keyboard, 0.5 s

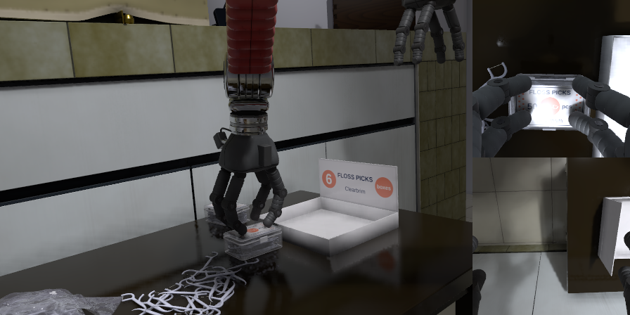R 372 -35 820, 0 100 0, -81 0 -58, 126, tips 18 -74 147, 18 74 147, -18 74 147, -18 -74 147. L 4 211 673, -7 99 10, 82 1 57, 35, tips 18 26 147, 18 -25 146, -18 -27 145, -18 25 145. Camera 260, -1 15 99, 100 8 0

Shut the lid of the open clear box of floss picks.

L> r14 z3 thumb 0 2 0 index 0 -3 0 middle 0 -2 1 ring 0 5 1
